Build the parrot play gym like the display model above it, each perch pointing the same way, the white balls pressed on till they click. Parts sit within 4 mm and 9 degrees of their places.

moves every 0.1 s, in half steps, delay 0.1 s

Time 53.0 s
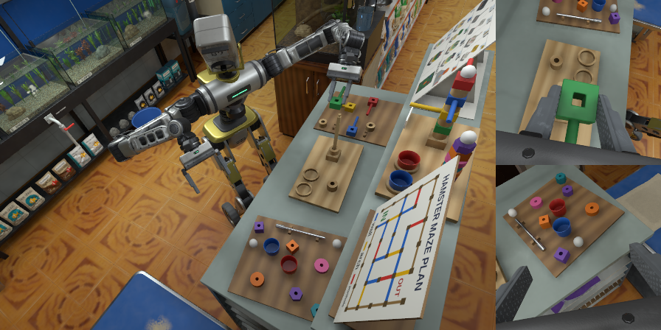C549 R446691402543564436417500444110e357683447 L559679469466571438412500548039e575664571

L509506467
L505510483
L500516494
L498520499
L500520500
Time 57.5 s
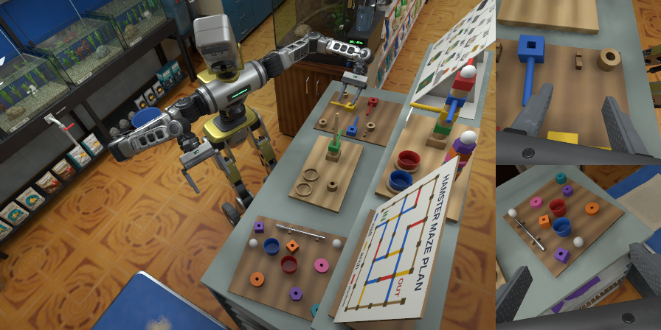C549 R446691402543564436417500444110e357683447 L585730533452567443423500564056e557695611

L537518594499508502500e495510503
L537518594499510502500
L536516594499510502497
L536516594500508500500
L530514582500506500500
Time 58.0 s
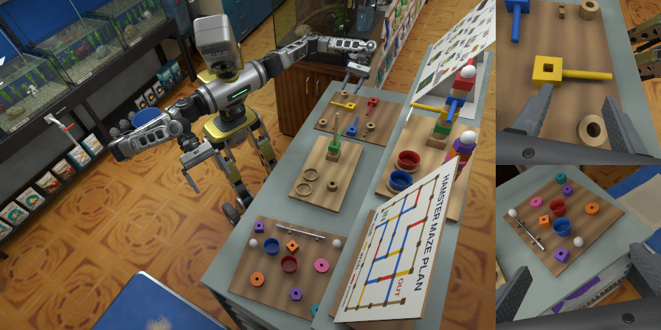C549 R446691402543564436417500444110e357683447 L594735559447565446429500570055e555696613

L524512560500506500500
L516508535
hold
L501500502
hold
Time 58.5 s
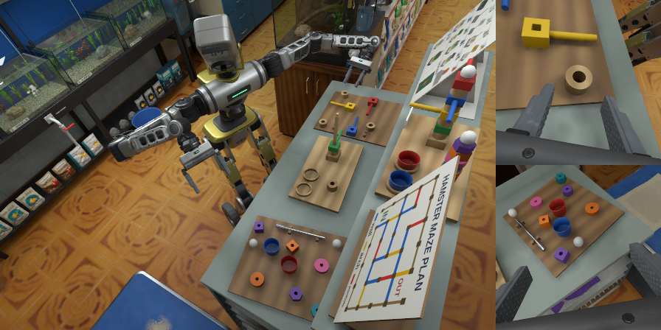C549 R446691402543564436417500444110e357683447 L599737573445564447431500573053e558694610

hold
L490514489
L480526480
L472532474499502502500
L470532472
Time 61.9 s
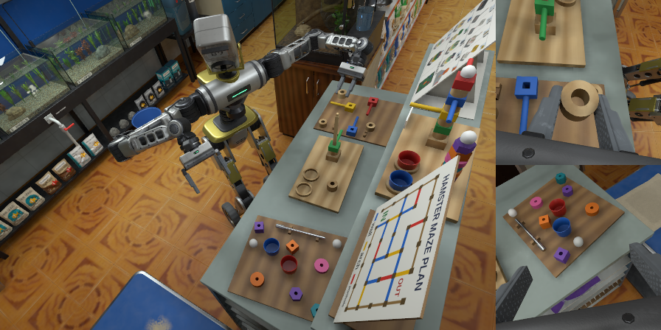C549 R446691402543564436417500444110e357683447 L576711520451565442423499564037e559691609

L472448418500494500500
L472448418500494500500
L472446418500492500500
L472446418498492499500
L472448418498492499500
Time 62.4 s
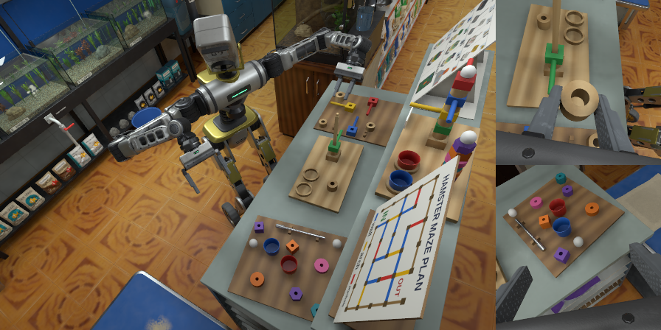C549 R446691402543564436417500444110e357683447 L568697498455565439419499559037e568685597

L472448418500494500500e527464435
L474448419500494500500e523460434
L475450423498492499500e517458436
L479462439
L486472459500496500500
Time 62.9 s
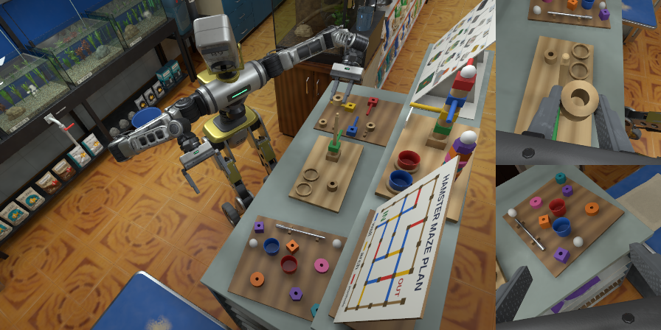C549 R446691402543564436417500444110e357683447 L561683477459565436416500554037e575675580

L493486480
hold
hold
hold
hold
L497504479
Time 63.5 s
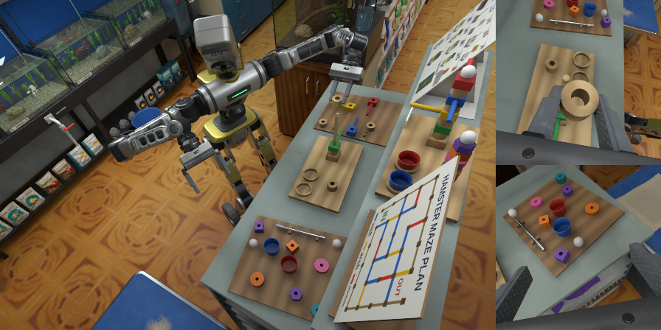C549 R446691402543564436417500444110e357683447 L559681473460565435415500553037e576672575

L495506457
L495506449498500499500
L495506455
L496510474
L498516491
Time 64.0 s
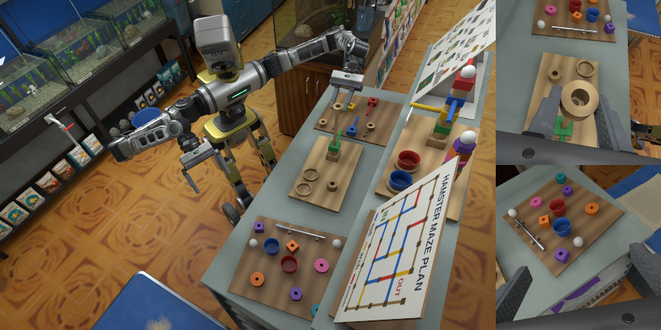C549 R446691402543564436417500444110e357683447 L558682463460564435415500553037e577670567

L500520500
L501520502
L500520500
L500522500
L500530500
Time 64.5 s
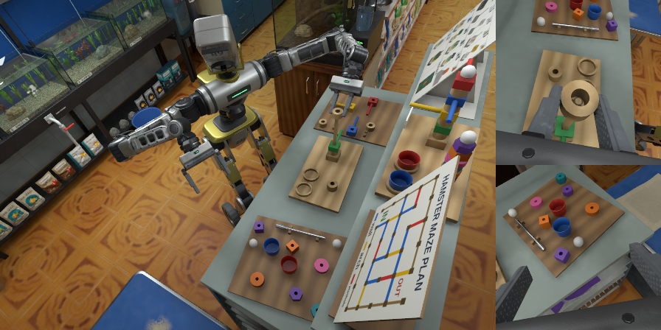C549 R446691402543564436417500444110e357683447 L558687462460564435415500553037e577672567

L500540500
L500556500
L500572500
L500582500e501520511
L500582500e501518511
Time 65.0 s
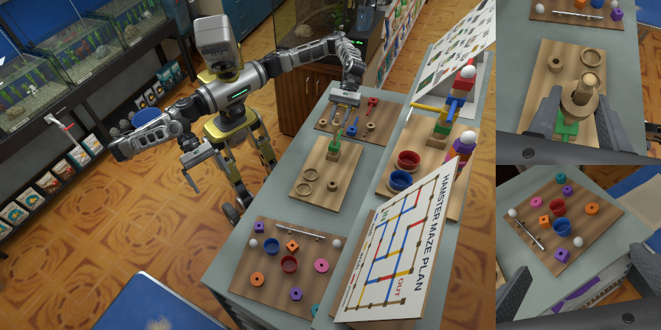C549 R446691402543564436417500444110e357683447 L558702462460564435415500553037e578677569

L500582500e501520502
L500580500e501520502
L500568500
L500550500
L500528500
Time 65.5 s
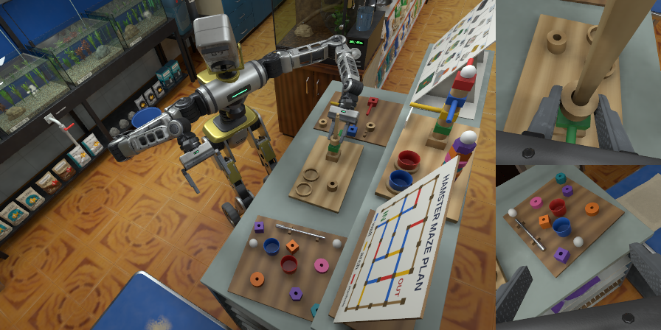C549 R446691402543564436417500444110e357683447 L558722462460564435415500553037e578682570

hold
hold
L499502502
L499500502502498501518
hold
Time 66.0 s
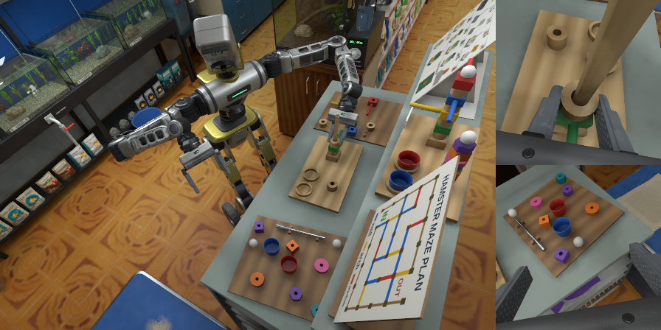C549 R446691402543564436417500444110e357683447 L558724462460564435415501553037e578683570

L500500500500500500500
hold
L501496502
L510482517
L520470534
L532466554
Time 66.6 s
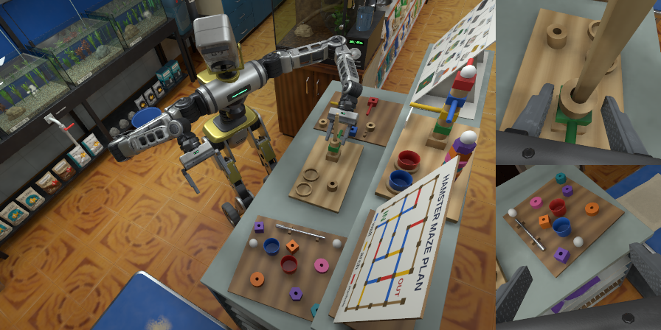C549 R446691401543564436417500444110e357683447 L559723464460564435415500553055e578683572

L538474568500502500500
L541494581
L543514588500502500500
L544524592500504500500
L544524592
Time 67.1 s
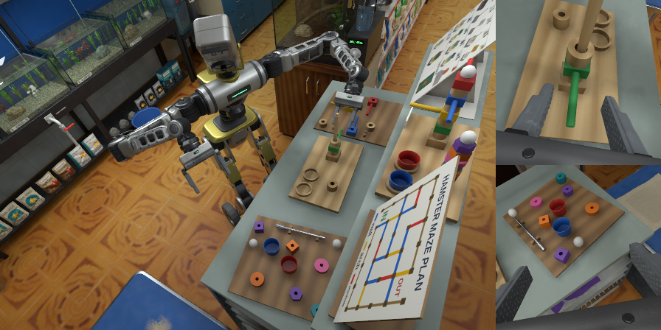C549 R446691402543564436417500444110e357683447 L569719483459564435415500553055e573685588

L544524592
L544524592502504501500
L544524592
L545524590500504500500e472512536
L545524590e474514528
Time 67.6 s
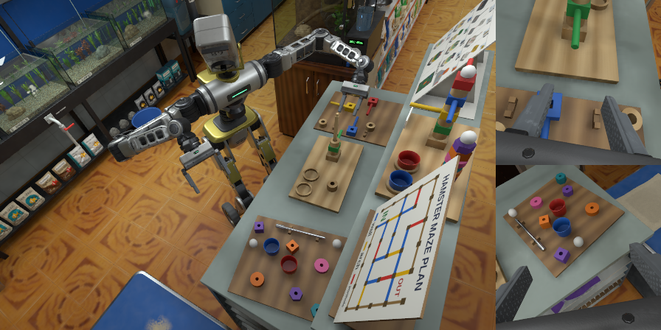C549 R446691402543564436417500444110e357683447 L581726508457564436417500556055e565687603

L544524592500502500500
L544524592500502500500
L544526592502504501500
L545524590
L542522585500502500500
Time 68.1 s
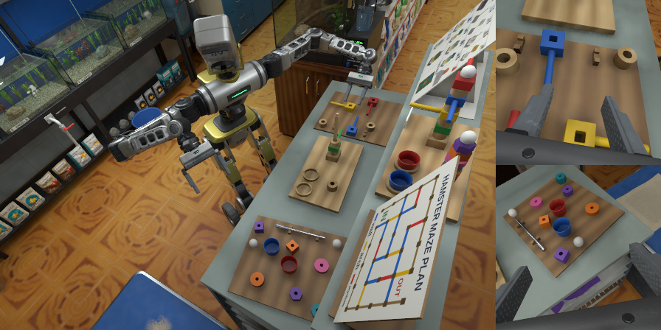C549 R446691402543564436417500444110e357683447 L592732533456564437418500558055e559689610

L532518568500502500500
L523512545
L513506522
hold
hold
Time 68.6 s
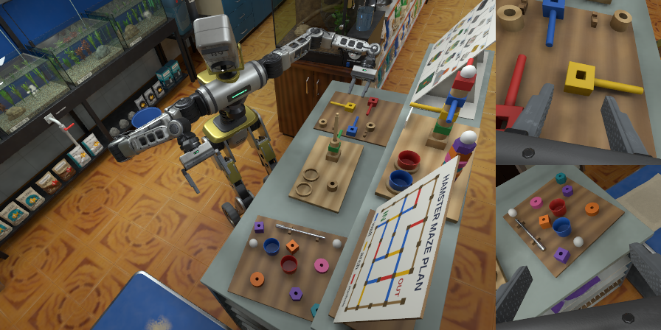C549 R446691402543564436417500444110e357683447 L600736549455564438419500559055e559688610

hold
L490512489
L483522479500498500500
L478528474e492506506
L476530471502496501500e495508505
